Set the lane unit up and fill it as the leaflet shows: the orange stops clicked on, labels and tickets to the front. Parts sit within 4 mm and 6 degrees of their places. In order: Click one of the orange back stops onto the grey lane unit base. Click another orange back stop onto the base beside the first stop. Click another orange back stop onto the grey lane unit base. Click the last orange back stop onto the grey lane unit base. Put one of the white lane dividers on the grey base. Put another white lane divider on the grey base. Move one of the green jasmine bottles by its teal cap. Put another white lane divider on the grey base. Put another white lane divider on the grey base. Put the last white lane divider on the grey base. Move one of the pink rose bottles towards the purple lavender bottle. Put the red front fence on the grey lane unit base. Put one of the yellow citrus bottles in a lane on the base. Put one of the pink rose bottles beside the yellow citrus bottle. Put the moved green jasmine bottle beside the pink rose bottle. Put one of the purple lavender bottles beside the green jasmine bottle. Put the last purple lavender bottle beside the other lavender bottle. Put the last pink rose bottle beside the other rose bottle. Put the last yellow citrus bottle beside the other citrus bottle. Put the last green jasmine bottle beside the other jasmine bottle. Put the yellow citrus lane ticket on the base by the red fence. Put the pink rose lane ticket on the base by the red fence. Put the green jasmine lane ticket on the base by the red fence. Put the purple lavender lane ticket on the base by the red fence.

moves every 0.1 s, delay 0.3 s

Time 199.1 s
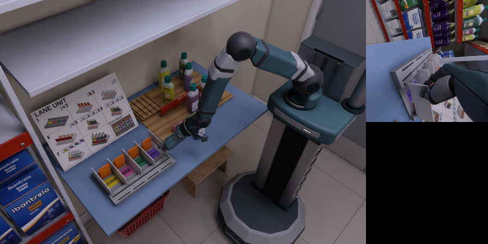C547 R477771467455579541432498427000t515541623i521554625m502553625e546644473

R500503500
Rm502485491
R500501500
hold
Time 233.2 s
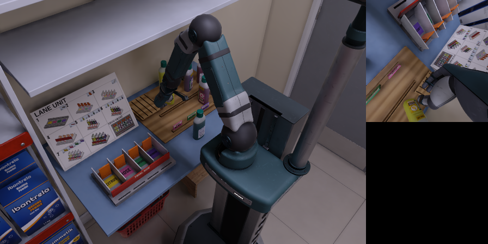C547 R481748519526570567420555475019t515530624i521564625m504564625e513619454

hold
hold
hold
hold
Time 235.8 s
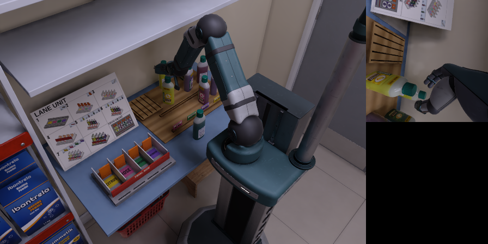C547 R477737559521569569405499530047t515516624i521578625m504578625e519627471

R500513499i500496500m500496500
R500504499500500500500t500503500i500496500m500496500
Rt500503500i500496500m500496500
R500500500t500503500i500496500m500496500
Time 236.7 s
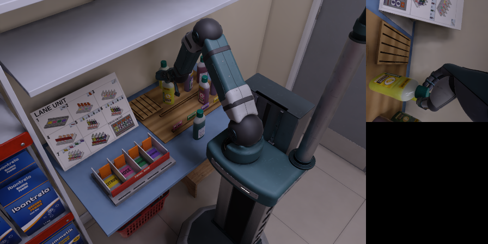C547 R477747559522569569405500530029t515523624i521567625m504567625e517633476

R500498500t501517496i499489497m500495498
R500489500
R498480498t501516496i499489497m500494498
R492477485500497500500
R485480470500495500500
R478483457500492500500i500489497
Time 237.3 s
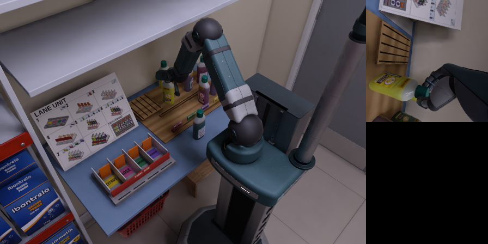C547 R477746559522569569405500530026t516526624i521566625m504566625e517632475

R474485450500491500500
R473487446500490500500
R473487446500489500500
R472487445500489500500
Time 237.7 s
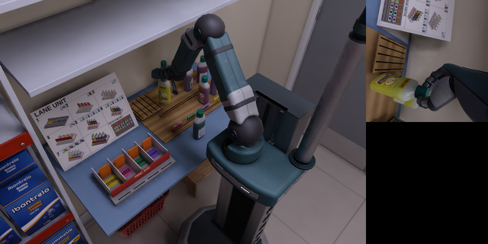C547 R472737549517569570403500524025t516526624i521566625m504566625e518625467

R471488445500488500500
R471489444500488500500
R472490444499487500500
R472490444499487500500
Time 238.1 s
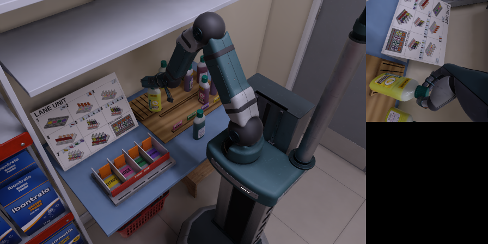C547 R460732527506569572400500509025t516525624i521566625m504566625e516618455

R473491443500487500500
R473493442500486500500
R474495442500486500500
R474495442499486500500
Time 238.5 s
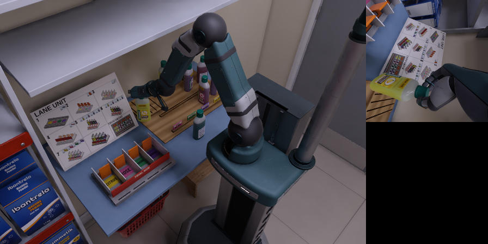C547 R449728505494569572400500491025t516525624i521566625m504566625e516613444

R474494441499486500500
R474494441500486500500
R473493442500486500500
R473492442500486500500
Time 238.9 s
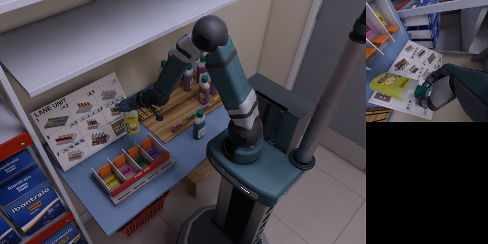C547 R438726482480569569404500472025t516525624i521566625m504566625e515610435

R472491442499486500500
R473491445499487501500t499516496m501495499
R475491449500488501500
R479492455500490500500
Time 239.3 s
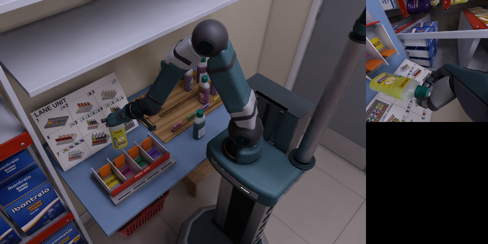C547 R427723459467569564411501454025t516525624i521566625m504566625e515609428

R483493463500492500500
R489496477499495500500
hold
hold
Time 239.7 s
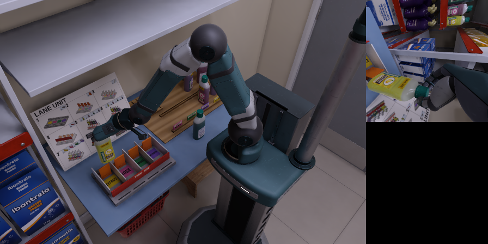C547 R417720439457569558420500440026t515526624i521566625m505566625e513609422

R500499499
hold
hold
hold
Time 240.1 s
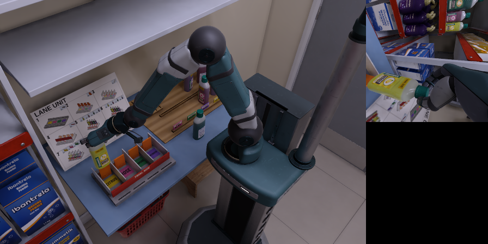C547 R414719434455570556422500437026t515526624i521566625m505566625e512610421

Rt501516496
hold
hold
hold
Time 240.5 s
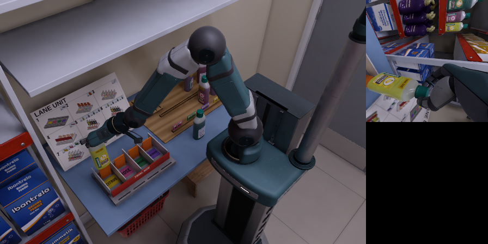C547 R414719433455570556423500437026t515526624i521566625m505566625e512610420

hold
R507498494501498501500
R514499489502496502500
R516509489503496503500
